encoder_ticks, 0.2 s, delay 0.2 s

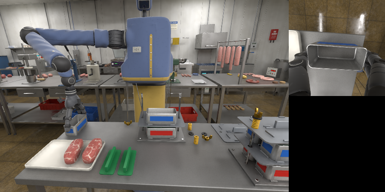R joints 101 66 -125 129 -68 -13 -35, 515 -393 57, 0 -1 -100, -100 -9 0, 152, tips 0 -92 175, 15 90 177, -15 89 177. Torso joints 802. Base. Camera 1257 167 485, -94 -15 -31, -15 99 -2
3193,2795,628,3521,1276,1902,1651,152,0,-92,175,15,90,177,-15,89,177,802,0,0,2048

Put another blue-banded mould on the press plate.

3194,2795,629,3521,1275,1903,1651,143,0,-66,184,15,69,183,-15,69,184,802,0,0,2048
